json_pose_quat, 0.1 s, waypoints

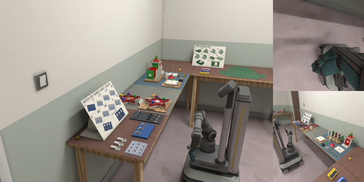R 130 442 542, -36 37 -86, 53 -68 -51, 0, tips 12 34 104, 20 39 105, 6 41 105. Base. Camera 26 1868 1640, 34 -87 -37, -93 -36 -1
{"arm": {"position": [0.130, 0.442, 0.542], "rotation": [0.242, -0.909, -0.321, 0.111], "gripper": 0.000, "thumb": [0.012, 0.034, 0.104], "index": [0.020, 0.039, 0.105], "middle": [0.006, 0.041, 0.105]}, "base": [0.000, 0.000, 0.000]}

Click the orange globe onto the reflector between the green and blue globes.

{"arm": {"position": [0.141, 0.433, 0.536], "rotation": [0.241, -0.909, -0.321, 0.110], "thumb": [0.012, 0.037, 0.103], "index": [0.020, 0.040, 0.104], "middle": [0.005, 0.041, 0.104]}}
